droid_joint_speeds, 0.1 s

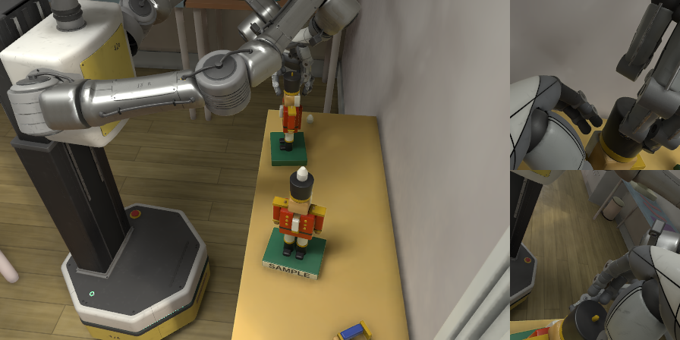R joints 98 10 -55 57 123 -101 -76, 571 169 286, 0 0 -100, -89 46 1, 59, tips 12 13 134, 26 88 135, 6 88 135, -11 44 71. L joints 54 88 -57 124 -126 23 -72, 569 196 217, 20 -80 -56, -97 -24 0, 59, tips 12 -13 134, 26 -88 136, 7 -89 135, -11 -44 71. Torso joints 639. Base. Camera 689 -835 899, -16 70 -70, 98 21 -1

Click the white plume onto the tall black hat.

[-0.05, 0.74, -0.23, 0.91, 0.47, 0.20, 0.20, 0.43, 0.000, 0.000, 0.000, 0.000, 0.000, 0.000, 0.000, 0.000, 0.000, 0.000, 0.000, 0.000, 0.32, 0.33, -0.54, -0.06, 0.64, 0.01, -1.06, 0.44, -0.005, -0.016, 0.005, 0.000, 0.000, 0.000, -0.002, 0.015, -0.002, 0.000, 0.000, 0.000, -0.002, 0.000, 0.000, 0.00]
